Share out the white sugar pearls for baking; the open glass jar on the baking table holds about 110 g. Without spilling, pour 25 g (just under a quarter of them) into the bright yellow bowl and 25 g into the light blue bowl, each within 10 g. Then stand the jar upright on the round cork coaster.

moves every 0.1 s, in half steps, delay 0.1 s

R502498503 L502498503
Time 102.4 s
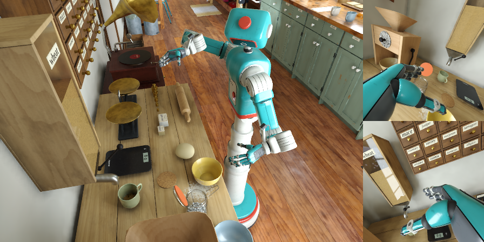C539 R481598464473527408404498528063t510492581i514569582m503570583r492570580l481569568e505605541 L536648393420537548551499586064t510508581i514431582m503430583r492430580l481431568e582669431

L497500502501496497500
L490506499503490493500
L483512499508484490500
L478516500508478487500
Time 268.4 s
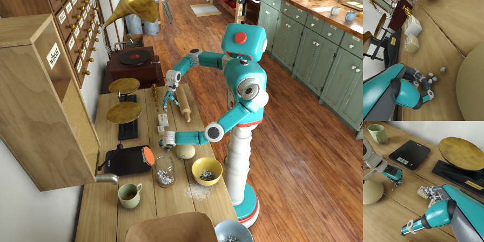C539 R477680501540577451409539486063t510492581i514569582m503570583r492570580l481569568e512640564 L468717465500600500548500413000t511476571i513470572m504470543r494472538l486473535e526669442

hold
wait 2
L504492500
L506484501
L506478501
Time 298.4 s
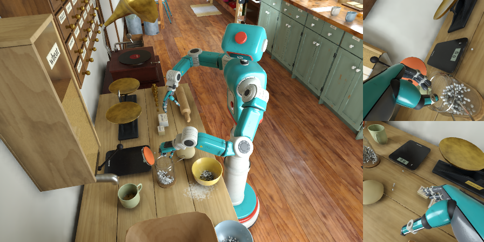C539 R477680501540578451409539486063t510492581i514569582m503570583r492570580l481569568e512640564 L471678420480598504596520482011t508491582i513470579m503471577r494473543l486474539e546665414

hold
hold
L499488524
L497476550500502500500
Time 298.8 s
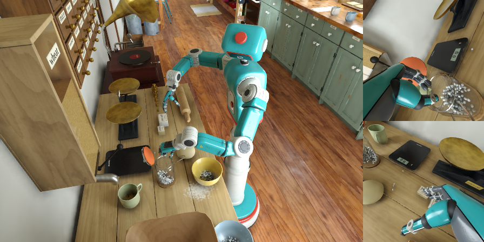C539 R477679501540578451409539486063t510492581i514569582m503570583r492570580l481569568e512640564 L471678420480598504596520482012t508492582i513470579m503471577r494473543l486474539e546665414

L498476570499510491500
L499484579498520482500
L500504581500526478500
L501524578499526477500
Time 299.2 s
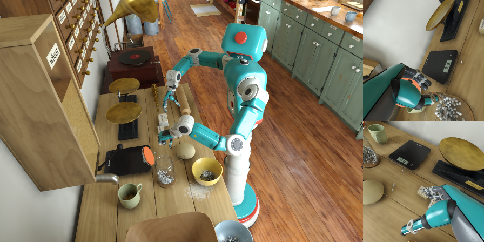C539 R477680501540578451409539486063t510492581i514569582m503570583r492570580l481569568e512640564 L471674435489599505595512472012t508492582i513470579m503471577r494473543l486474539e540664417

L500544574499526477500
L500556567499526477500
L500564559499528477500
L500566555499528477500
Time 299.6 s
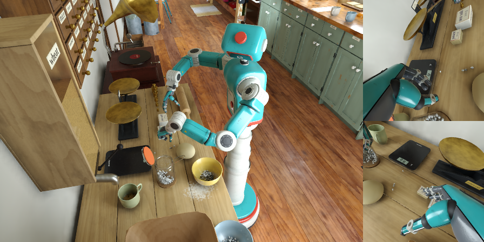C539 R477680501540578451409539486063t510492581i514569582m503570583r492570580l481569568e512640564 L471684449507600504589496455012t508492582i513470579m503471577r494473543l486474539e533665424

L500568552499526477500
L499568550499524477500
L500568548500520481500
L502568544499516487500
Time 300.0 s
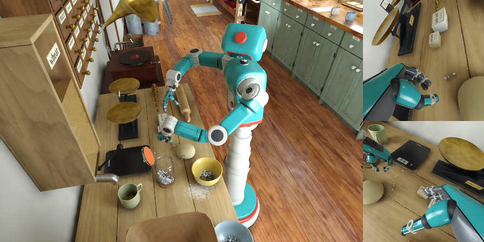C539 R477680501540578451409539486063t510492581i514569582m503570583r492570580l481569568e512640564 L471699460524597500577481439012t508492582i513470579m503471577r494473543l486474539e527666433

L502562532
L503552519
L504540507
L504526502
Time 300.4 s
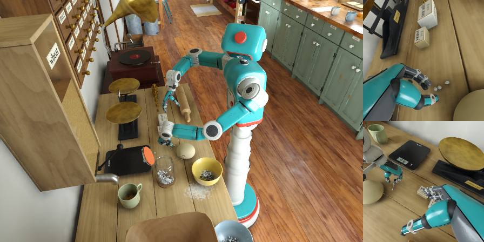C539 R477680501540577451409539486063t510492581i514569582m503570583r492570580l481569568e512640564 L470712466528596498573477435012t508492582i513470579m503471577r494473543l486474539e524667442

L504516500
L504510500
L504506500
L504502500
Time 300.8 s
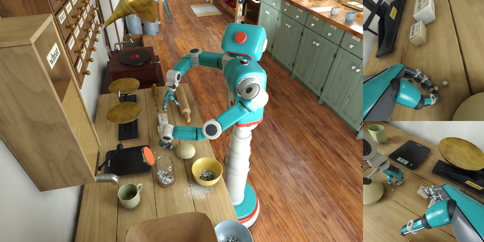C539 R477680501540577451409539486063t510492581i514569582m503570583r492570580l481569568e512640564 L470715467528596498573478435012t508492582i513470579m503471577r494473543l486474539e524667444

hold
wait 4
L507496496
hold
L507496496
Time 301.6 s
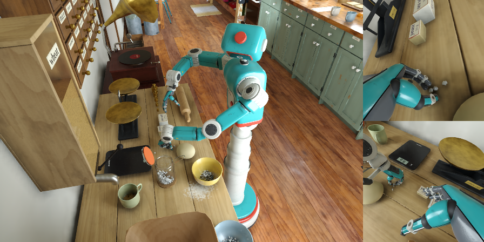C539 R477680501540577451409539486063t510492581i514569582m503570583r492570580l481569568e512640564 L470716466528596498573478435012t508492582i513470579m503471577r494473543l486474539e524667444

hold
hold
hold
L506498501
L507498503
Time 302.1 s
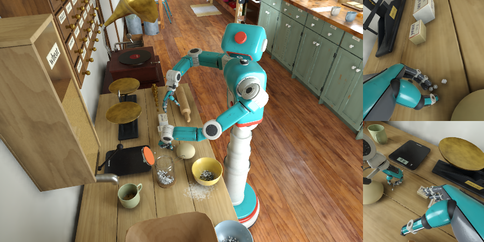C539 R477680501540577451409539486063t510492581i514569582m503570583r492570580l481569568e512640564 L471716466528596498573478435012t508492582i513470579m503471577r494473543l486474539e524667444

hold
hold
hold
Lt501494500
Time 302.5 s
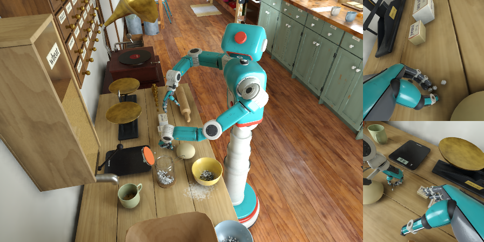C539 R477680501540577451409539486063t510492581i514569582m503570583r492570580l481569568e512640564 L471716466528596498573478435012t508492582i513470579m503471577r494473543l486474539e524668444

hold
hold
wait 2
Lt500499500
hold
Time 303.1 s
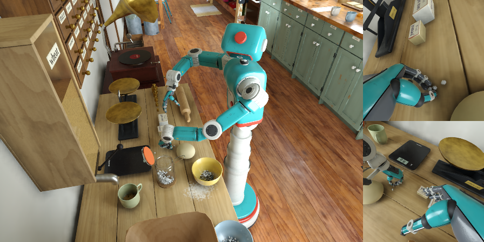C539 R477680501540577451409539486063t510492581i514569582m503570583r492570580l481569568e512640564 L471716466528596498573478435006t509485582i513470579m503470577r494473543l486474539e524668444

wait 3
L506494498
L506490498
L504486500
L504482500
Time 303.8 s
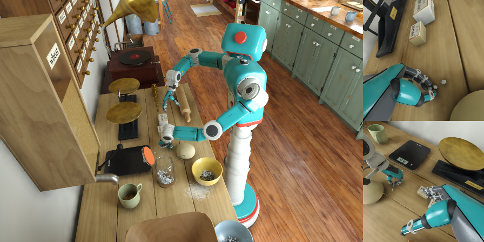C539 R477680501540577451409539486063t510492581i514569582m503570583r492570580l481569568e512640564 L471715466528596498573478435005t509485582i513470579m503470577r494473543l486474539e524668443

L504480500
L504486500
L506492498
hold
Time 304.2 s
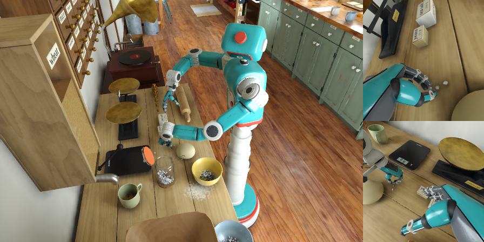C539 R477680501540577451409539486063t510492581i514569582m503570583r492570580l481569568e512640564 L471712466528596498573478435005t509485582i513470579m503470577r494473543l486474539e524668442

hold
hold
hold
hold
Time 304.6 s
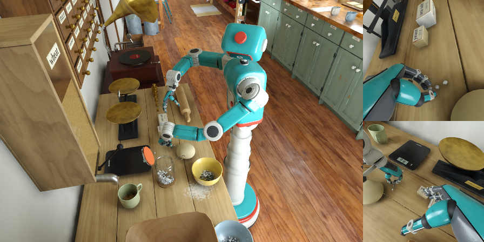C539 R477680501540577451409539486063t510492581i514569582m503570583r492570580l481569568e512640564 L471712466528596498573478435005t509485582i513470579m503470577r494473543l486474539e525668442

L503498501
hold
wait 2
L503490498
L503476498
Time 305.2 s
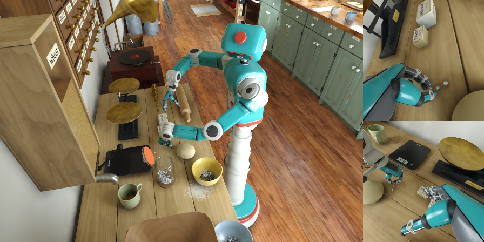C539 R477680501540577451409539486063t510492581i514569582m503570583r492570580l481569568e512640564 L471712466528596498573478435005t509485582i513470579m503470577r494473543l486474539e524668442

L506456491
L507436481502496503500
L507422462501486513500
L505416445501478521500
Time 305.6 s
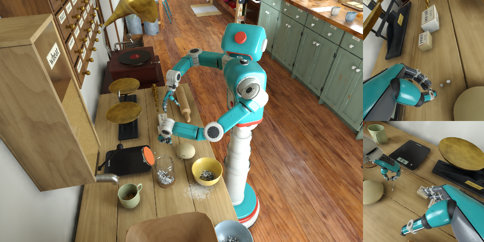C539 R477680501540577451409539486063t510492581i514569582m503570583r492570580l481569568e512640564 L471704465527596499574479436005t509485582i513470579m503470577r494473543l486474539e525667439

L505416435501472523500
L506418432502470525500
L505422427501472528500
L505428423500472526500
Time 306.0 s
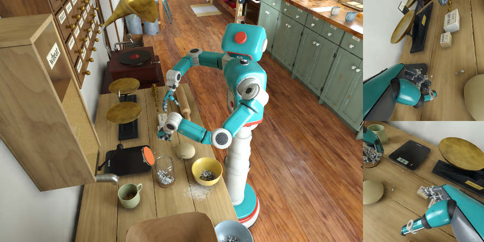C539 R477679501540577451409539486063t510492581i514569582m503570583r492570580l481569568e512640564 L471686452511599504587492451005t509485582i513470579m503470577r494473543l486474539e531666427

L504444414502472525500
L507462407502472525500
L509488411501474523500
L509508418500476522500
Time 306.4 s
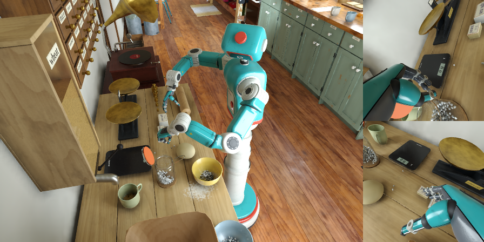C539 R477680501540577451409539486063t510492581i514569582m503570583r492570580l481569568e512640564 L471674434491599505595510470005t509485582i513470579m503470577r494473543l486474539e538663418

L509518437500484514500
L509520456500492507500
L506514477
hold
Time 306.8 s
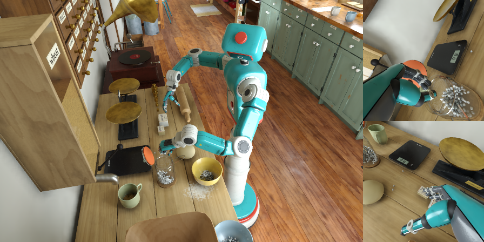C539 R477679501540578451409539486063t510492581i514569582m503570583r492570580l481569568e512640564 L472677420480598504596521481005t509485582i513470579m503470577r494473543l486474539e546665414

hold
hold
hold
L502498503
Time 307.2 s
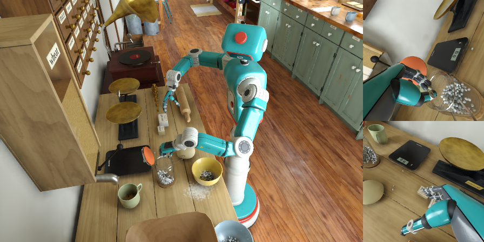C539 R477680501540578451409539486063t510492581i514569582m503570583r492570580l481569568e512640564 L472678419480598504596521481005t509485582i513470579m503470577r494473543l486474539e546665414

L500498504
hold
hold
hold
